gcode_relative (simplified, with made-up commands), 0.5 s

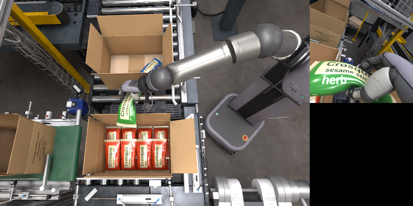R 627 -444 428, 35 5 -93, 30 -95 6, 31, tips 13 13 105, 18 57 106, 3 57 105, -10 52 102. Camera 701 -195 1095, -20 -24 -95, -70 71 -4

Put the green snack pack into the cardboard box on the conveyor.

G91 G1 X-97.4 Y-67.8 Z0.2 A5.0 B9.0 C-8.3 S16.0
M100 (index) 0.1 -1.1 0.4
M100 (middle) 0.0 -1.5 0.0
